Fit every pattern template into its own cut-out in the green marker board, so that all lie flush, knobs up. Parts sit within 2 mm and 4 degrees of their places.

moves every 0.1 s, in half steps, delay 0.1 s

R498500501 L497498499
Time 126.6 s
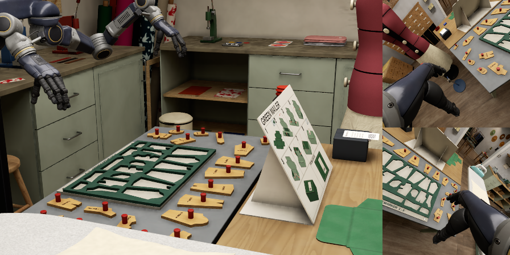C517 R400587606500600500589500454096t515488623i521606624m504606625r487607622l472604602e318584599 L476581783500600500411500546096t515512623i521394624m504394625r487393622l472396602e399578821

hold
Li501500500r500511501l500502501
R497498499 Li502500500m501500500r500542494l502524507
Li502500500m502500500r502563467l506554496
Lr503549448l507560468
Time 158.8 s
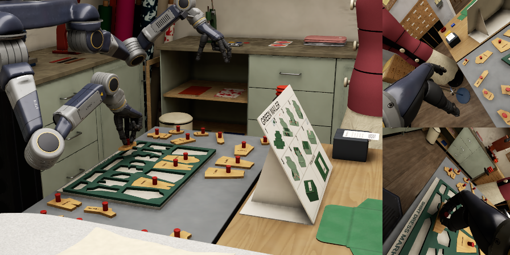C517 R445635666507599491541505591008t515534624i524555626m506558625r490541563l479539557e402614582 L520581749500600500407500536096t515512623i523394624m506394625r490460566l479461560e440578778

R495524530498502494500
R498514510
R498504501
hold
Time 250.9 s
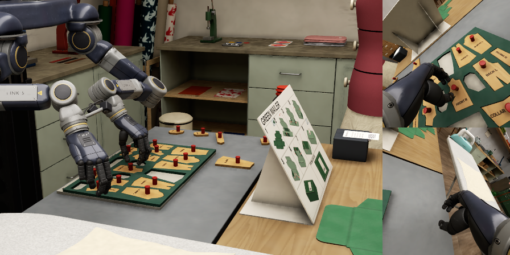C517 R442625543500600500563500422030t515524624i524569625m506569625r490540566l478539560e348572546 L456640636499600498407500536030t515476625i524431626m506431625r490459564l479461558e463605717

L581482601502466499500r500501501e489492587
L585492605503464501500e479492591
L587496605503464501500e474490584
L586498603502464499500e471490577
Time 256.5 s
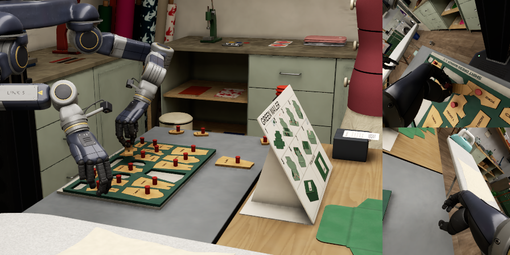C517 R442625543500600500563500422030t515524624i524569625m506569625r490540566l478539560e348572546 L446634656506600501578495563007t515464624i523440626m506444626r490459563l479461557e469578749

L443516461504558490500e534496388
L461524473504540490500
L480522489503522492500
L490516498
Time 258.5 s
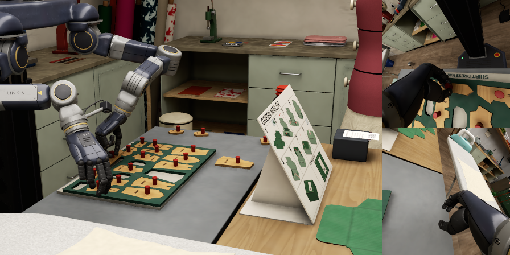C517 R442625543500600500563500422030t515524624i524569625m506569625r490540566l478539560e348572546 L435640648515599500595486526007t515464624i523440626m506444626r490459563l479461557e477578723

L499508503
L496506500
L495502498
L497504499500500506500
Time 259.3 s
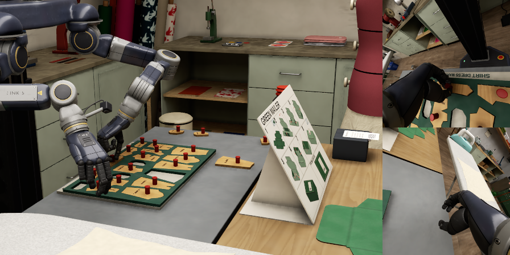C517 R442625543500600500563500422030t515524624i524569625m506569625r490540566l478539560e348572546 L436644647505600498597495525007t515464624i523440626m506444625r490459563l479461557e475583726

hold
L499500503500500500500
hold
Lt500498500i500502500
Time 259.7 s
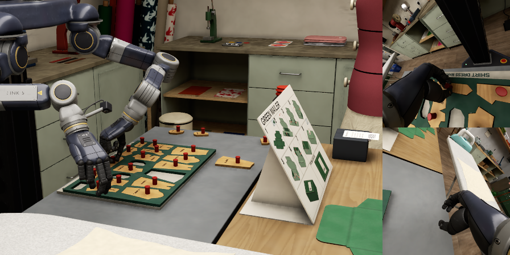C517 R442625543500600500563500422030t515524624i524569625m506569625r490540566l478539560e348572546 L436645647500600498597500525007t515464624i523440625m506444625r490459563l479461557e474585727

Lt500499500i500501500m500500499
L499498503t500501500i500499500m500499500
Lt500502500i500498500m500498500
Lt500503500i500496500m500496501
Lt500504500i500495500m500495500
L499498503t500509500i500492500m500489500r500500501l500500501
L499492503t500508500i500495500r500500502l500500502
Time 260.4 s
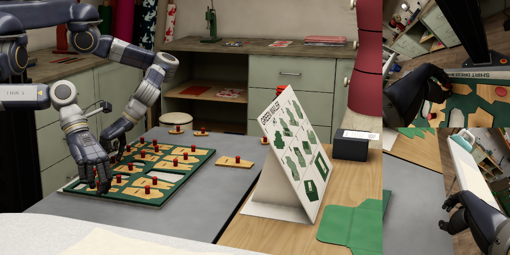C517 R442625543500600500563500422030t515524624i524569625m506569625r490540566l478539560e348572546 L436644647500600498597500525016t515468625i524435626m506439625r490459563l479461557e474585727

L501484502
L506474504500496500500r500500502l500500502e505482507
L517468510500488500500r500501501e504478520
L543466521500474500500r500501501e497482549
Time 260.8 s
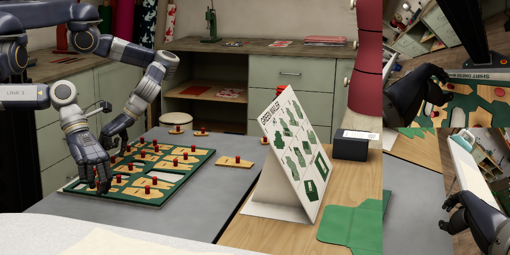C517 R442625543500600500563500422030t515524624i524569625m506569625r490540566l478539560e348571546 L437640648500600498596500528029t515475624i524431626m506431626r490459565l478461559e475583727

L568470534501460502500e485486573
L592480544499448503500e473490587
L604492548500440500500e465494588
L609498550500438500500e463494578
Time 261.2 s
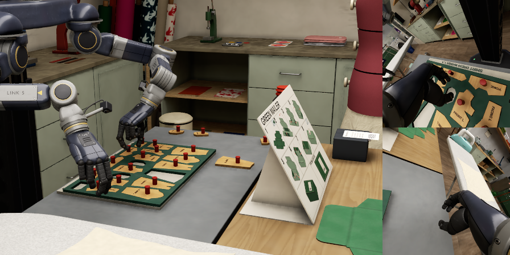C517 R442625543500600500563500422030t515524624i524569625m506569625r490540566l478539560e348571546 L454635655500600498582501557029t515475624i524431626m506431626r490460566l478461560e472580742

L609498550501438502500
L609498550501438502500
L609500550502438499500
L609500550502436499500e474492537
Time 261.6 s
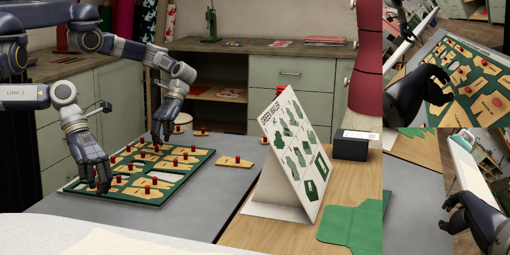C517 R442625543500600500563500422030t515524624i524569625m506569625r490540566l478539560e348572546 L478635666499600498546502589029t515475624i524431626m506431626r490460566l478461560e463579757

L608498551500436500500e481488527
L608498551500438500500e485490521
L609500550502438499500e494490511
L609498550502438499500e502488504
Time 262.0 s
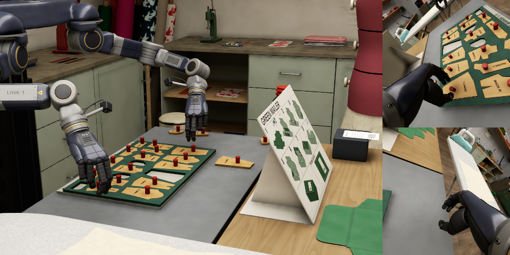C517 R442625543500600500563500422030t515524624i524569625m506569625r490540566l478539560e348571546 L503635677499600499500501600029t515475624i524431626m506431626r490460566l478461560e459577764

L609498548502438499500e504486500
L609500548502436499500e512484493
L609498548501436497500e520482485
L609498548501438497500e526478478
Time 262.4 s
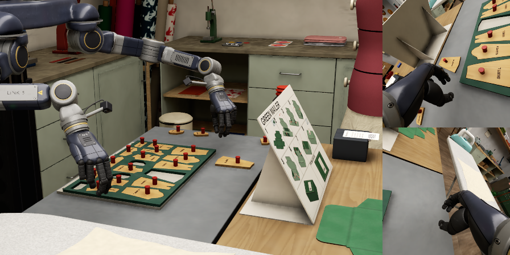C517 R442625543500600500563500422030t515524624i524569625m506569625r490540566l478539560e348572546 L527635688499600500453500588029t515475624i524431626m506431626r490460566l478461560e460575764

L609500548500438500500e531478470
L609502548500438500500e537480459
L606508547501438497500
L596514543503444497500
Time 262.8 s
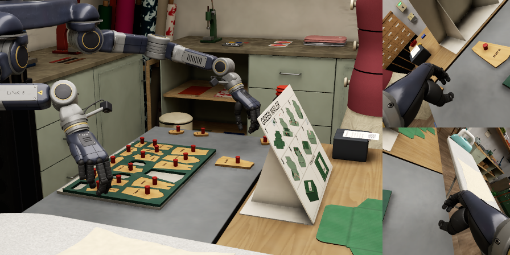C517 R442625543500600500563500422030t515524624i524569625m506569625r490540566l478539560e348572546 L551635698499600499418500557029t515475624i524431626m506431626r490460566l478461560e466570758

L579520534502454499500
L552520520502470499500
L524516510501484497500
L506508504501494497500
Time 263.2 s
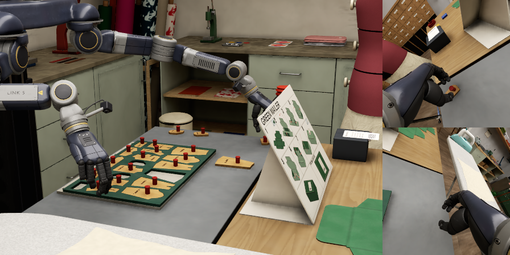C517 R443625543500600500563500422030t515524624i524569625m506569625r490540566l478539560e348571546 L567639705499600500405500531029t515475624i524431626m506431626r490460566l478461560e472570746

hold
hold
hold
hold
hold
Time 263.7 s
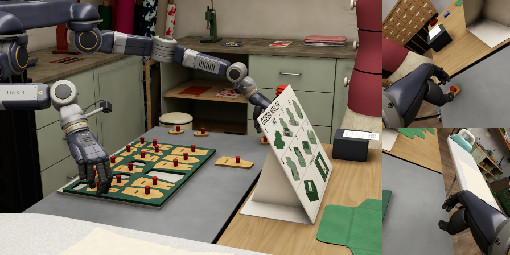C517 R442625543500600500563500422030t515524624i524569625m506569625r490540566l478539560e348571546 L567640705500600500404500529029t515475624i524431626m506431626r490460566l478461560e473571745

L497498499
L497498497
hold
hold
hold
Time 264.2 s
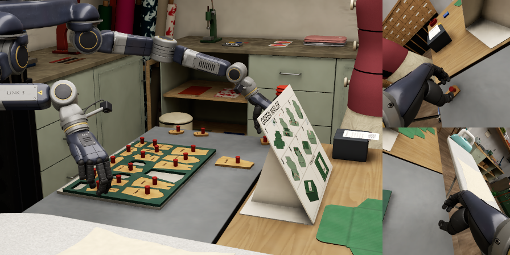C517 R442625543500600500563500422030t515524624i524569625m506569625r490540566l478539560e348571546 L567640705500600500404500529029t515475624i524431626m506431626r490460566l478461560e473571745

L498504501t500494500i500507500m500505500
L498512501
L498520501t500495500i500507500m500506500
L498524501t500495500i500507500m500506500
L498520501t500496500i500507500m500506500
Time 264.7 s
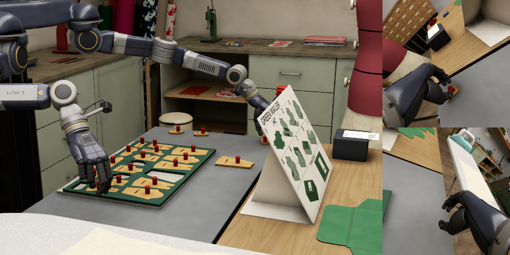C517 R442625543500600500563500422030t515524624i524569625m506569625r490540566l478539560e348571546 L567643705500600500404500529018t515470625i524438626m506436626r490460566l478461560e473572744

L498514501t500495500i500507500m500506500
L498508501t500500499i500508500m500506500
Lt500498499i500503499m500501499
Lt500496499m500500499r500500499l501500499
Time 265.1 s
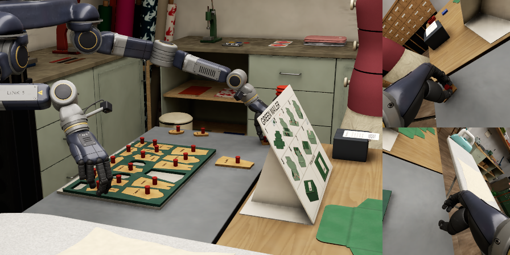C517 R442625543500600500563500422030t515524624i524569625m506569625r490540566l478539560e348571546 L567646705500600500404500529008t515467625i524445627m506443626r490460566l478461560e473575743

L496500502i499500499m500500499r500500498l501500498
Lr500500497
Lt501497499r500499498l500500498
L492492497
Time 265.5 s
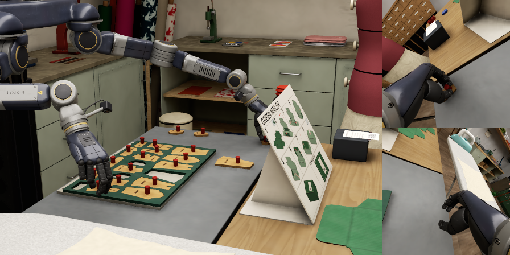C517 R442625543500600500563500422030t515524624i524569625m506569625r490540566l478539560e348571546 L567647705500600500404500529007t515466624i524445626m506442625r490460564l479461558e473575743

L482482488e499478513
L457468470500502500500
L428458452500504500500
L407456437500506500500
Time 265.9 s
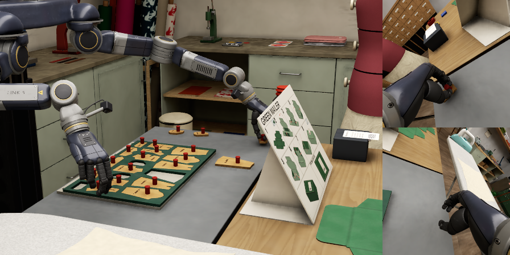C517 R443625543500600500563500422030t515524624i524569625m506569625r490540566l478539560e348571546 L563643701500600500405500530007t515466624i524445626m506442625r490459563l479461557e472570747

L395460429500506500500e489454531
L391472424499508503500e495460515
L391482424499508503500e500474504
L390492422501506502500
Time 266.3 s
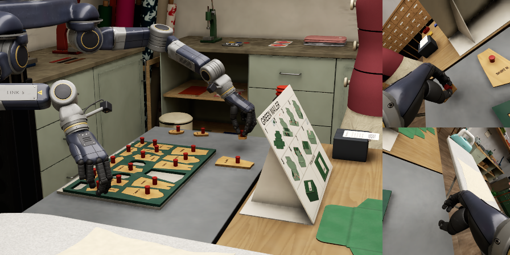C517 R442625543500600500563500422030t515524624i524569625m506569625r490540566l478539560e348571546 L541635686501600500406501535007t515466624i524445626m506442625r490459563l479461557e469560755

L390498422500506500500
L390498422498508501500e512510478
L391500424499508503500e517510469
L391500426501506502500e522514458
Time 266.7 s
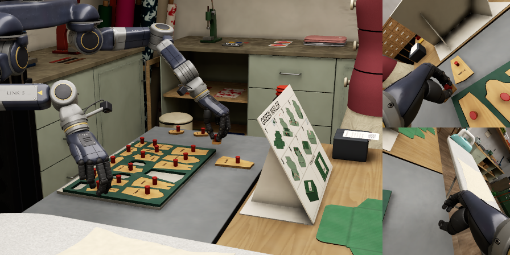C517 R442625543500600500563500422030t515524624i524569625m506569625r490540566l478539560e348572546 L517634669501600500408501539007t515466624i524445626m506442625r490459563l479461557e470561753

L391500424500506500500e525522444
L392500422500508500500e526524433
L392500423500508500500e526524422
L391498426500506500500e523524410
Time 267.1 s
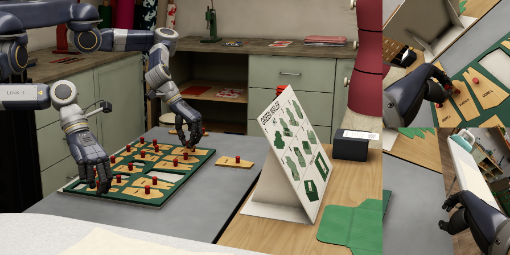C517 R442625543500600500563500422030t515524624i524569625m506569625r490540566l478539560e348571546 L494634653501600500410500544007t515466624i524445626m506442625r490459563l479461557e475565742

L391500426501506502500e519526399
L391500424501508502500e511528391
L391500424500508500500e501528383
L391500426499508498500e490524376
